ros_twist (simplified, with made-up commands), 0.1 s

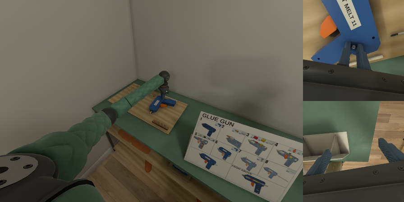R 645 -561 1167, 0 0 -100, 0 -100 0, 110. L 906 200 855, -1 0 -100, 73 68 -1, 15. Base. Head 20 40. Camera 143 25 1481, 71 26 -65, 34 -94 -1

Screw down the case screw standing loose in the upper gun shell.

right_twist: {linear: {x: 0.000, y: 0.000, z: 0.000}, angular: {x: 0.00, y: 0.00, z: 0.00}}
right_gripper: {position: 0.110}
left_twist: {linear: {x: -0.004, y: -0.003, z: 0.003}, angular: {x: 0.00, y: 0.00, z: 0.00}}
left_gripper: {position: 0.015}
cmd_vel: {linear: {x: 0.000, y: 0.000}, angular: {z: 0.00}}
head: {pan: 0.00, tilt: 0.00}
